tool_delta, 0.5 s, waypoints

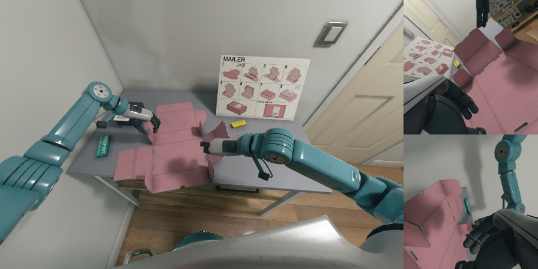R 42 438 290, -19 79 59, -98 -17 -9, 24, tips 15 27 124, 21 66 125, 4 67 125. L -222 477 400, 3 100 1, -97 3 -25, 25, tips 15 -26 124, 21 -66 126, 4 -67 126. Base. Camera 581, 0 78 62, 100 0 0

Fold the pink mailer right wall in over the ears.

R546501523513474477501t500500500i500500500m500500500 L487508504496500503501t500500501i500500500 B500500500
